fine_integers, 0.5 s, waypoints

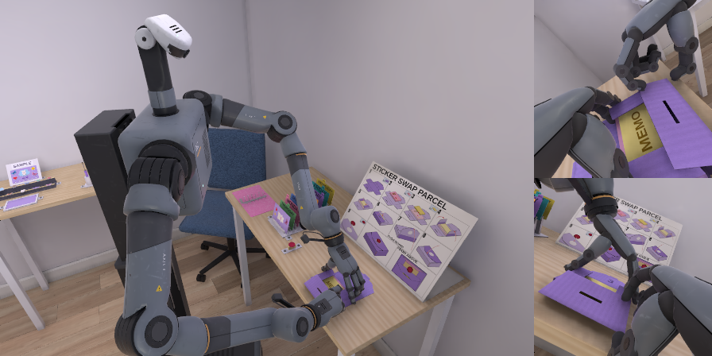R 466 -188 23, 24 44 -87, 83 37 42, 26, tips 17 17 108, 27 76 108, 6 44 75, -13 40 66. L 517 -104 18, -4 -2 -100, -52 86 1, 96, tips 16 29 114, 31 -120 117, 6 -99 125, -17 -100 121. Base. Camera 300 -827 852, 0 86 -50, 100 -3 -5
46562,-18796,2272,-15495,-25858,-8056,2614,1704,1734,10790,2668,7628,10847,560,4367,7488,-1309,3997,6637,51731,-10394,1837,8323,-29871,69,9600,1554,2941,11351,3055,-11970,11692,560,-9906,12454,-1732,-9962,12125,0,0,0

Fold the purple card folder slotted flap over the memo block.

46853,-18828,1782,-15617,-26170,-10109,2733,1710,1700,10790,2639,7824,10881,560,4369,7498,-1315,3997,6635,51551,-10331,1432,8321,-29779,-60,9600,1581,2989,11324,3128,-12323,11426,560,-9713,12465,-1725,-9985,12121,16,0,1
